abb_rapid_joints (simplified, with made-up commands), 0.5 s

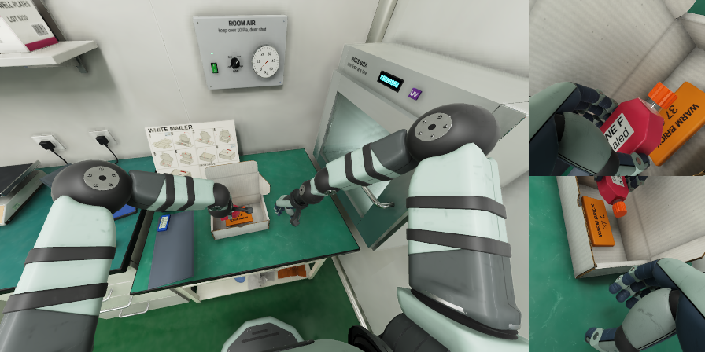R joints 131 21 18 116 8 3 -47, 469 -151 913, -13 -11 -99, 78 60 -17, 44, tips 13 11 104, 17 68 105, 3 68 105, -11 69 102. L joints 112 5 45 98 47 21 4, 543 56 890, 0 0 -100, -100 -5 0, 46, tips 13 -10 104, 18 -68 105, 4 -68 105, -10 -68 102. Torso joints 757. Base. Camera 135 -15 1491, 69 -12 -72, -17 -99 0
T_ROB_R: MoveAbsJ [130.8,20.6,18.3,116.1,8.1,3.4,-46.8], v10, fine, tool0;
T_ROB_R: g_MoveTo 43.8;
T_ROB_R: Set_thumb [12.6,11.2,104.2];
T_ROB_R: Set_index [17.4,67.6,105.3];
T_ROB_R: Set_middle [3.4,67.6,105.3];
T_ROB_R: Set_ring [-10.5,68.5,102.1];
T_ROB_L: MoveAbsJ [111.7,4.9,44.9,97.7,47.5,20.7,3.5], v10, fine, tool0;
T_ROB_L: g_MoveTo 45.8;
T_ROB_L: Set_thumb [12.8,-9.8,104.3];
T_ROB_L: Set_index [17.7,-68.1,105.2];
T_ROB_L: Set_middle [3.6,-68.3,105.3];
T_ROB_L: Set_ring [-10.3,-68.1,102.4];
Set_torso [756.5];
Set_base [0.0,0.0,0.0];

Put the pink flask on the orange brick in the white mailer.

T_ROB_R: MoveAbsJ [130.8,20.7,18.3,116.2,8.1,3.4,-46.9], v10, fine, tool0;
T_ROB_R: g_MoveTo 44.0;
T_ROB_R: Set_thumb [12.8,10.6,104.6];
T_ROB_R: Set_index [17.3,67.8,105.3];
T_ROB_R: Set_middle [3.4,68.0,105.3];
T_ROB_R: Set_ring [-10.6,68.8,102.0];
T_ROB_L: MoveAbsJ [102.0,-3.0,42.5,83.2,43.9,20.2,1.1], v150, fine, tool0;
T_ROB_L: g_MoveTo 31.1;
T_ROB_L: Set_thumb [12.4,-27.8,101.4];
T_ROB_L: Set_index [16.9,-57.4,103.6];
T_ROB_L: Set_middle [3.2,-63.6,104.1];
T_ROB_L: Set_ring [-10.6,-64.1,102.3];
Set_base [0.1,0.0,0.0];
